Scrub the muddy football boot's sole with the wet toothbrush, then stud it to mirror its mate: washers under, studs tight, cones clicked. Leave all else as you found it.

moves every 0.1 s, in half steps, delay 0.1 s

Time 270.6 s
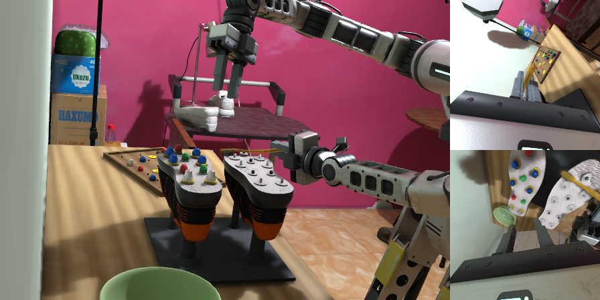C517 R505559536493588454565539565039e556520616 L540593567445509583520598503008e612576464

L566500509
L513502501
L459504495
L432504490
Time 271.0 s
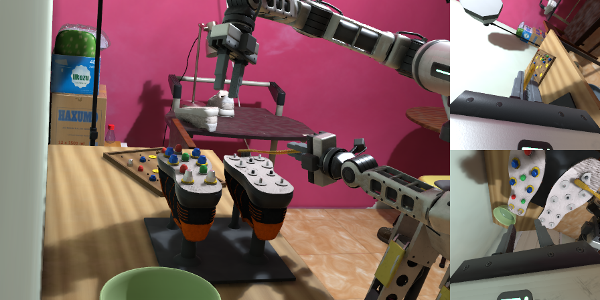C517 R506559536493588454565539565039e556520616 L547593568445508583520598503008e623587465

L438504488
L489502495
L545502506
L574502510e590594513
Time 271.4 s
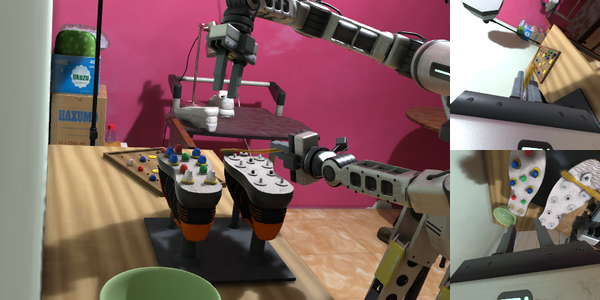C517 R505559536493588454565539565039e556520616 L538593566445509583520598503008e611575464

L566502509e579572514
L513502501e518516503
L459504493e456460492
L432506490e422424488
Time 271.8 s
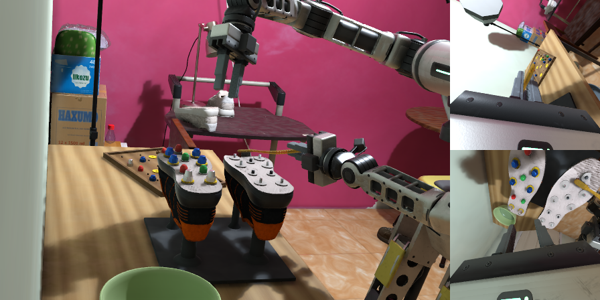C517 R506559536493588454565539565039e556520616 L547593568445508583520598503008e624588466

L437506490e426424494
L488502497e491490500
L545500506e559562506
L572500509e589590515
